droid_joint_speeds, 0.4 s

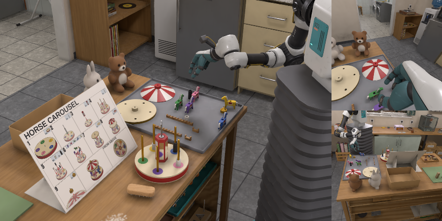R joints -17 32 125 -13 -87 113, 363 -426 992, 51 2 -86, 3 -100 -1, 15, tips 15 26 124, 15 68 125, 6 43 74, -10 40 66, -21 39 60. Torso joints 455. Base. Camera 839 1171 1860, -19 -82 -54, -98 22 0

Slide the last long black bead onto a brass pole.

[0.01, -0.01, 0.00, -0.01, 0.00, -0.01, 0.85, 0.000, 0.000, 0.000, 0.000, 0.000, 0.000, 0.000, 0.000, 0.000, 0.000, 0.000, 0.000, 0.000, 0.000, 0.000, 0.000, -0.046, -0.124, -0.136]
